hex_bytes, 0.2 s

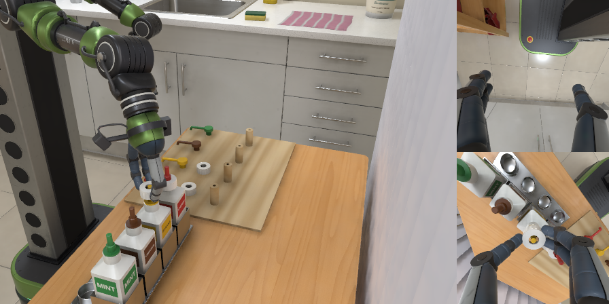R -139 455 649, -2 100 3, -51 -3 86, 28, tips 0 -23 145, 12 22 146, -12 23 146. L -322 574 1410, 0 100 0, -95 0 32, 126, tips 0 75 145, 12 -74 147, -12 -74 147. Base. Camera 1394, 1 50 86, 100 -1 0

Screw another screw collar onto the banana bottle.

8047FC853800800800E58800800800800800800800800800800800800800800800000800800800800800800800800800800800800
